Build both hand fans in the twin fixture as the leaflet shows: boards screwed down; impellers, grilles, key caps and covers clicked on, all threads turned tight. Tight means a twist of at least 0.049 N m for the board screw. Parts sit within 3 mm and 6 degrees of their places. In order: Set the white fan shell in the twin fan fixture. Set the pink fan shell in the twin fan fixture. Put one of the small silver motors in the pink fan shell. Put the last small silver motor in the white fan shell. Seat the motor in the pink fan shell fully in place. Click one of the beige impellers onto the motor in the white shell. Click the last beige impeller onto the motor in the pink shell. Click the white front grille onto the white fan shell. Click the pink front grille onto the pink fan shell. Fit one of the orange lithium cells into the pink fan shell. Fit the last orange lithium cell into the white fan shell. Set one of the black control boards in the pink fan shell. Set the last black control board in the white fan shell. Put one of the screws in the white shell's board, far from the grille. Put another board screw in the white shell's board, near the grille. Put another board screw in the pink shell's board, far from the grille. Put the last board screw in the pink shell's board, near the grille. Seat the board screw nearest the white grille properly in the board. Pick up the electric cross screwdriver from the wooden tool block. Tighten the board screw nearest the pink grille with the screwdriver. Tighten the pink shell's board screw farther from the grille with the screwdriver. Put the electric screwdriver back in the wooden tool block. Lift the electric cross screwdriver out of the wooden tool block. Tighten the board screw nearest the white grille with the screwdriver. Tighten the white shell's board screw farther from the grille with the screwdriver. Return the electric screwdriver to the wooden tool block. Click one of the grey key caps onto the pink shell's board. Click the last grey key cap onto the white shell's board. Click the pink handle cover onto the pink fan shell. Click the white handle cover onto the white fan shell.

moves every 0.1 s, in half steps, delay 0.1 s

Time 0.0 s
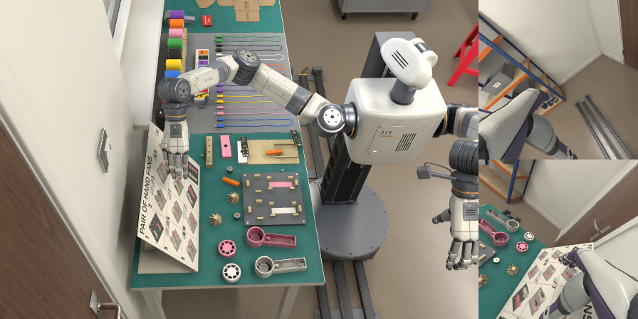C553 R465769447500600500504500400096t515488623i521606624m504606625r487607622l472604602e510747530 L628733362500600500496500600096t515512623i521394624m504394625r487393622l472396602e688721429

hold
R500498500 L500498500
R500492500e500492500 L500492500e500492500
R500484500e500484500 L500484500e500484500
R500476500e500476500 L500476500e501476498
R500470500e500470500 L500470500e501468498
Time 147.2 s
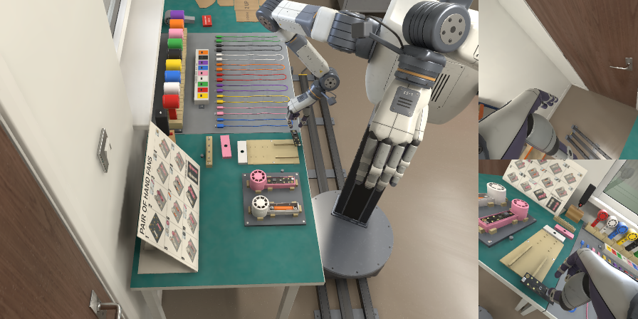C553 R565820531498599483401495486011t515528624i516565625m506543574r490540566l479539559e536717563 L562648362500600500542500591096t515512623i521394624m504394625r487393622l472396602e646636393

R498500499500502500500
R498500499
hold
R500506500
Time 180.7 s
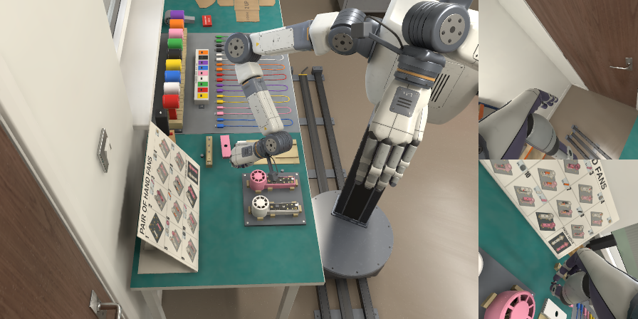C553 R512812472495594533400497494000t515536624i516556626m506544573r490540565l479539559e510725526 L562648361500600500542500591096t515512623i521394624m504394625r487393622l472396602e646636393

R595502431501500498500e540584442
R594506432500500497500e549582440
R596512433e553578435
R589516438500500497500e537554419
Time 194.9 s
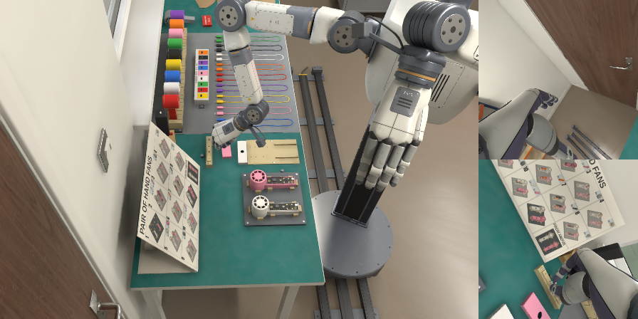C553 R494810493486596525409497458000t515537624i516556626m506544572r490540565l479539558e502695530 L562648361500600500542500591096t515512623i521394624m504394625r487393622l472396602e646636393

R571476416497452497500
R574486413497452497500
R576494413498452499500
R574498416498452499500e496538471
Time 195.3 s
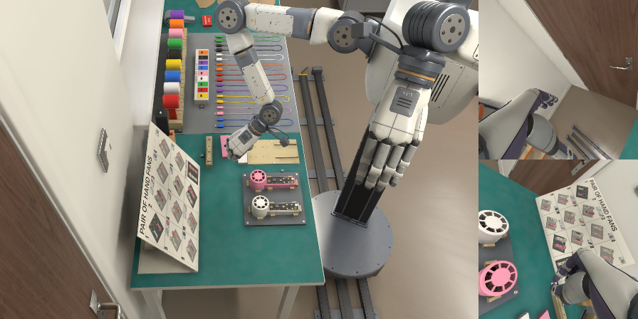C553 R508806476480596518428498431000t515537624i516556626m506544572r490540565l479539558e502697529 L562648361500600500542500591096t515512623i521394624m504394625r487393622l472396602e646636393

R574500416500452500500
R571500413499452502500
R574502416500454503500
R574502416500454503500
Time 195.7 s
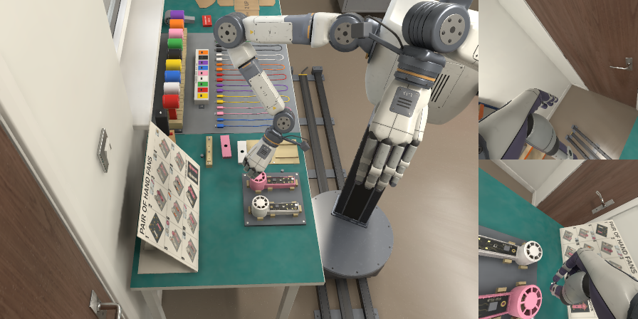C553 R523805458474596510455497411000t515537624i516556626m506544572r490540565l479539558e501705523 L562648361500600500542500591096t515512623i521394624m504394625r487393622l472396602e646636393

R573512417502450504500
R563528425503448505500
R542556452505450507500
R521576478503458505500e508536468
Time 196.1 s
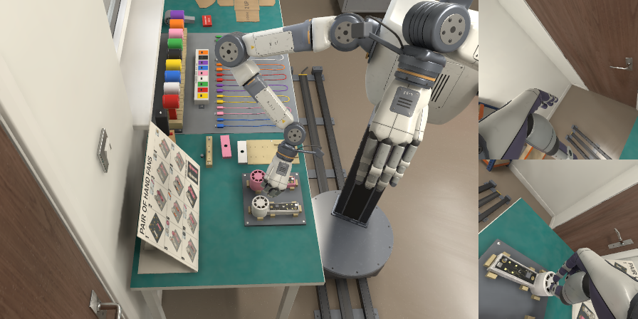C553 R536809442468595502488498401000t515537624i516556626m506544572r490540565l479539558e502716514 L562648361500600500542500591096t515512623i521394624m504394625r487393622l472396602e646636393

R506572499502472504500
R502550501500486503500
R500526503
hold
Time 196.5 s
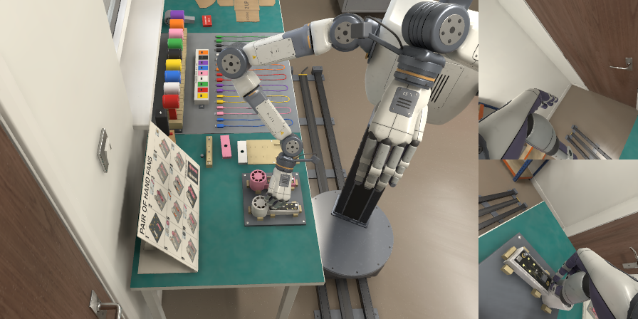C553 R538821441465594498505500400000t515537624i516556626m506544572r490540565l479539558e504722509 L561648361500600500542500591096t515512623i521394624m504394625r487393622l472396602e646636393

hold
hold
hold
R497502497
R495502496
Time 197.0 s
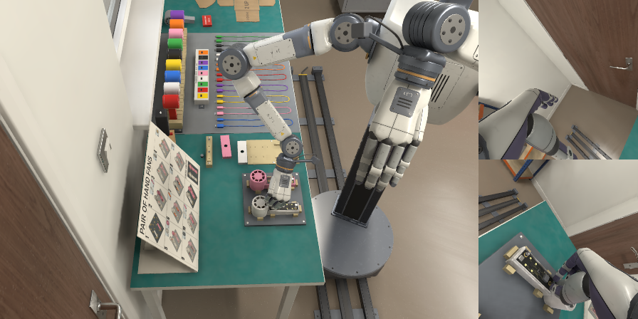C553 R538822441466594498505500400000t515537624i516556626m506544572r490540565l479539558e504723508 L562648361500600500542500591096t515512623i521394624m504394625r487393622l472396602e646636393

R497504497
R498504499
hold
hold
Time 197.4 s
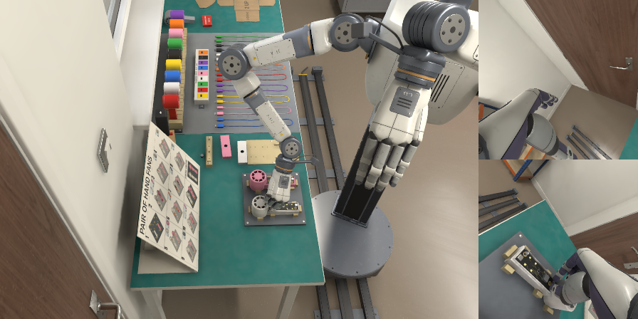C553 R537823440466594498505500400000t515537624i516556626m506544572r490540565l479539558e504723508 L562648361500600500542500591096t515512623i521394624m504394625r487393622l472396602e646636393

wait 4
R501500498
hold
hold
hold
R500502500
hold
R500504500
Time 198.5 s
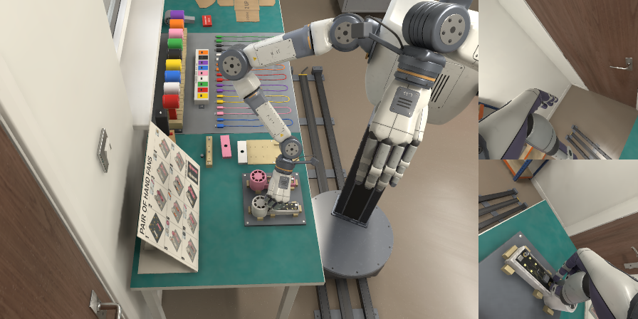C553 R537823440466594498505500400000t515537624i516555626m506544572r490540565l479539558e505724508 L562648361500600500542500591096t515512623i521394624m504394625r487393622l472396602e646636393

R500504500
hold
hold
R500500500
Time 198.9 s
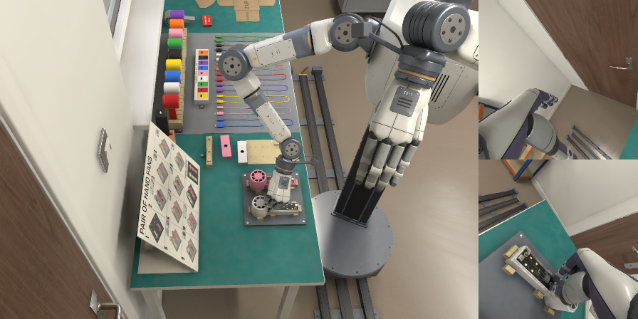C553 R537823440466594498505500400000t515536624i516555626m506544572r490540565l479539558e505724508 L562648362500600500542500591096t515512623i521394624m504394625r487393622l472396602e646636393

R500498500
R500498497
R500498497
hold
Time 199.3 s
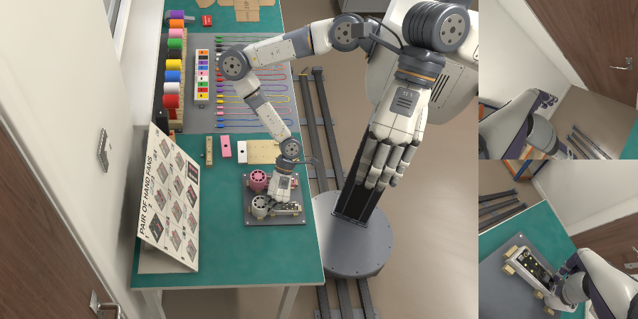C553 R537823440466594498505500400000t515536624i516555626m506544572r490540565l479539558e505724508 L562648361500600500542500591096t515512623i521394624m504394625r487393622l472396602e646636393

hold
R501498498
R503498497
hold
hold
